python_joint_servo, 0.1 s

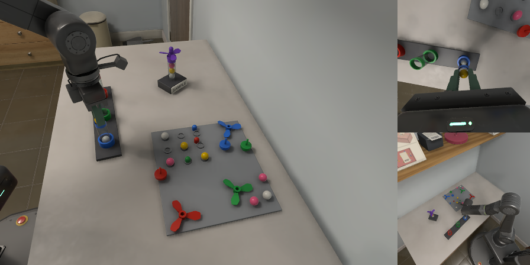R joints -42 29 101 0 51 6, 406 228 110, 0 0 -100, 59 -81 0, 21. Torso joints 400. Base. Camera 670 -244 573, 1 69 -72, 100 4 5
arm.servo_j([-0.738, 0.499, 1.759, 0.003, 0.884, 0.111])
arm.gripper.move(0.021)
torso.move(0.400)
base.move(0.000, 0.000, 0.000)

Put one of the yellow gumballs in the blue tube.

arm.servo_j([-0.736, 0.499, 1.758, 0.003, 0.886, 0.109])
arm.gripper.move(0.033)
